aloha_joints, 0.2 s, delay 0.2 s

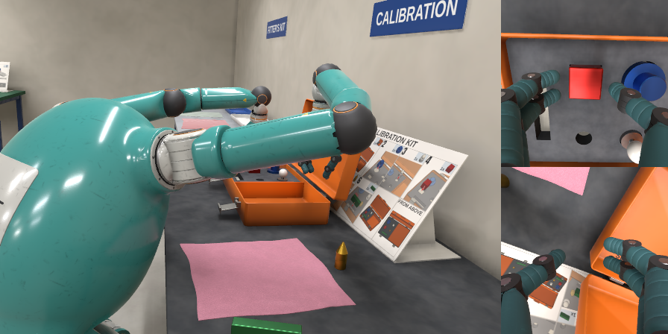R joints 124 102 -70 112 113 -103 -37, 432 -352 179, 0 1 -100, 18 98 1, 41, tips 0 -30 145, 12 29 146, -12 29 147. L joints 129 26 -78 44 -92 97 3, 663 23 96, 10 12 -99, 74 -67 0, 53, tips 0 36 145, 12 -34 147, -12 -34 146. Torso joints 340. Base. Camera -490 -821 441, 78 58 -25, 61 -79 7
[2.245, 0.445, -1.353, 0.761, -1.603, 1.684, 0.058, 0.42, 0.000, 0.036, 0.145, 0.012, -0.034, 0.147, -0.012, -0.034, 0.146, 2.161, 1.779, -1.219, 1.963, 1.966, -1.790, -0.653, 0.33, 0.000, -0.030, 0.145, 0.012, 0.029, 0.146, -0.012, 0.029, 0.147, 0.340, 0.000, 0.000, 0.000]

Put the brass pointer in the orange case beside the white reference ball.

[2.287, 0.629, -1.302, 1.033, -1.538, 1.782, 0.163, 0.43, 0.000, 0.036, 0.145, 0.012, -0.035, 0.147, -0.012, -0.035, 0.147, 2.161, 1.779, -1.219, 1.963, 1.966, -1.790, -0.652, 0.33, 0.000, -0.029, 0.145, 0.012, 0.029, 0.146, -0.012, 0.029, 0.146, 0.340, 0.000, 0.000, 0.000]
